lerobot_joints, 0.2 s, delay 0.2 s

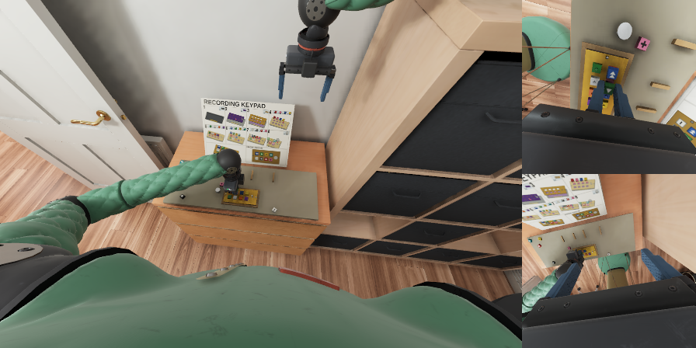R joints 127 30 -125 120 113 -64 74, 637 -61 460, 0 0 -100, 0 -100 0, 110. L joints 28 45 -61 123 45 -94 153, 522 159 57, 0 0 -100, 100 -2 0, 18. Torso joints 838. Camera 133 8 804, 54 5 -84, 10 -100 0
{"right_j1.pos": 127.3, "right_j2.pos": 30.2, "right_j3.pos": -125.5, "right_j4.pos": 119.6, "right_j5.pos": 112.6, "right_j6.pos": -63.5, "right_j7.pos": 74.0, "right_grip.pos": 100, "left_j1.pos": 27.8, "left_j2.pos": 44.7, "left_j3.pos": -60.7, "left_j4.pos": 122.9, "left_j5.pos": 45.0, "left_j6.pos": -94.0, "left_j7.pos": 153.5, "left_grip.pos": 16, "t1.pos": 838.4}

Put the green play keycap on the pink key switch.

{"right_j1.pos": 127.3, "right_j2.pos": 30.1, "right_j3.pos": -125.5, "right_j4.pos": 119.6, "right_j5.pos": 112.6, "right_j6.pos": -63.5, "right_j7.pos": 74.0, "right_grip.pos": 100, "left_j1.pos": 27.6, "left_j2.pos": 44.5, "left_j3.pos": -60.9, "left_j4.pos": 122.2, "left_j5.pos": 44.8, "left_j6.pos": -93.7, "left_j7.pos": 152.9, "left_grip.pos": 13, "t1.pos": 838.4}
